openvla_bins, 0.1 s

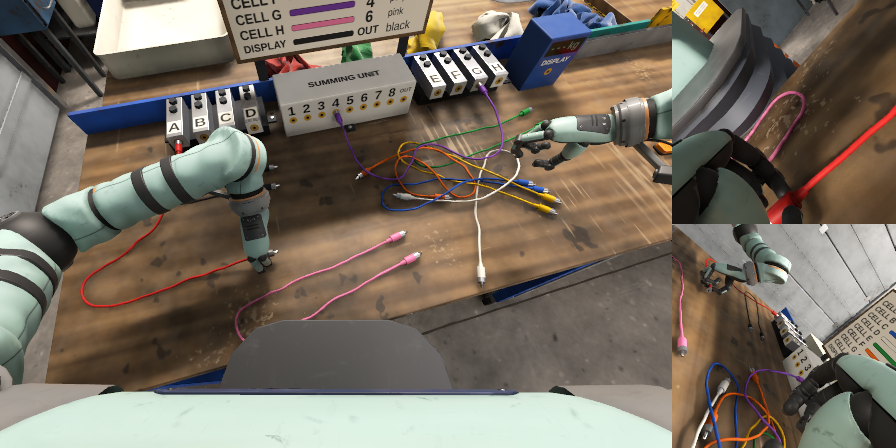R 322 -108 489, -28 36 89, -91 -38 -13, 13, tips 14 21 90, 14 58 92, 5 36 62. L -139 64 548, 0 46 89, -26 -86 44, 2, tips 15 -28 90, 16 -48 92, 5 -36 56. Base. Head 0 57. Camera 529, 0 -46 -89

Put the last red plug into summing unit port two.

128 128 128 128 128 128 42 128 128 128 128 128 128 128 128 128 131 118 121 128 123 118 0 128 128 128 128 128 128 128 128 128 128 128 128 128 128
